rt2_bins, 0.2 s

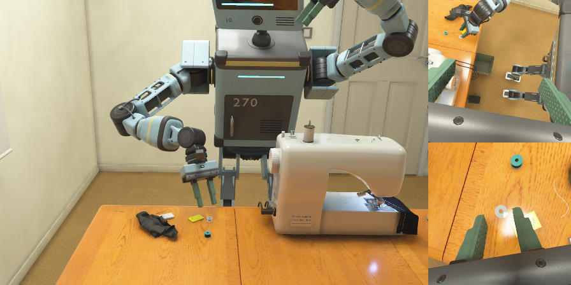R 542 -190 56, 52 25 -82, 43 -90 0, 35. L 358 101 591, -3 -60 -80, -100 2 2, 110. Camera 1717 -169 632, -95 0 -31, -1 100 1

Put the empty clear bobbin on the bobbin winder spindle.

0 136 132 115 128 128 128 177 128 128 128 128 128 128 0
